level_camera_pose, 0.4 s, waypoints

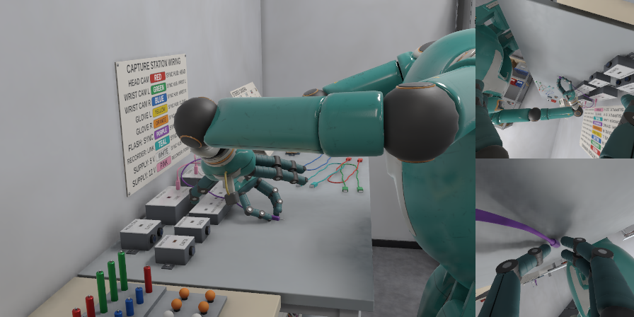R 73 457 1249, 62 67 -41, 73 -31 60, 15, tips 0 -15 144, 12 17 147, -12 17 146. L 11 275 876, 31 67 68, -95 26 18, 126, tips 0 101 126, 12 -102 129, -12 -102 128. Base. Camera 1275, -1 24 97, 100 3 0
R518614562562567459573469560015t500500500i500500500m500500500 L503569469531567568405526518126t500500500i500500500m500500500 B500500500

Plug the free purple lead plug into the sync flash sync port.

R519616563563567459573468560012t500500502i500495500m500496500 Lt500501500
